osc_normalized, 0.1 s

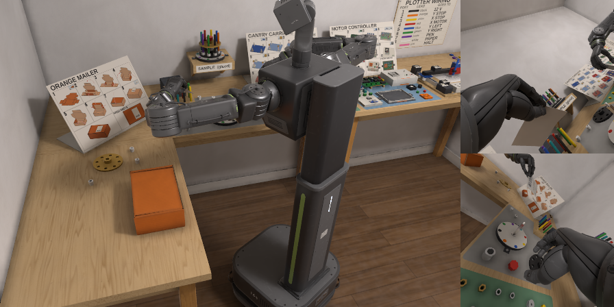R 392 -224 1017, 14 15 -98, 65 73 20, 36, tips 12 15 105, 17 64 105, 4 64 105, -11 64 103, -23 66 92. L 489 191 1078, 42 -73 -53, -20 50 -84, 0, tips 13 -33 105, 20 -42 105, 6 -43 106, -9 -35 49, -19 -35 45. Base. Camera -701 1054 1769, 59 -56 -57, -69 -73 1

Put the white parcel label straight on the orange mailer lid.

[0.000, 0.000, 0.000, 0.000, 0.000, 0.000, 0.11, 0.000, 0.000, 0.000, 0.000, 0.000, 0.000, 0.000, 0.000, 0.000, 0.000, 0.000, 0.000, 0.000, 0.000, 0.000, 0.000, 0.000, 0.000, 0.000, 0.000, 0.000, 1.00, 0.000, 0.000, 0.000, 0.000, 0.000, 0.000, 0.000, 0.000, 0.000, 0.000, 0.000, 0.000, 0.000, 0.000, 0.000, 0.003, 0.036, 0.102]
